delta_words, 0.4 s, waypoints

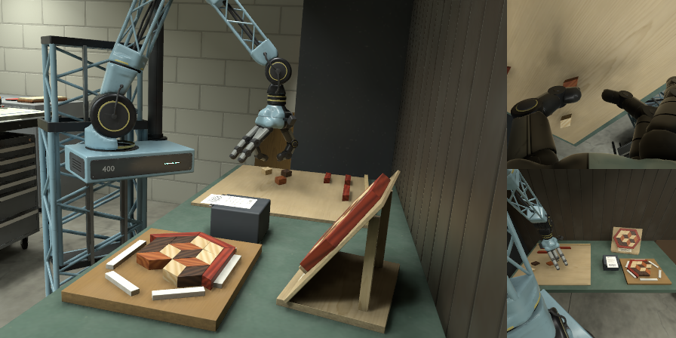R 77 264 1369, 0 100 -1, -89 0 -46, 33, tips 0 -29 158, 30 124 157, 0 27 160, -30 125 157. Base. Camera 361, 1 21 98, 100 -6 0

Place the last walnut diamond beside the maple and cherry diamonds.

R right 53 down 23 away 151 tipaway 1 cw 3 open 1t500499500i500499500m500500500r500500500 B500500500
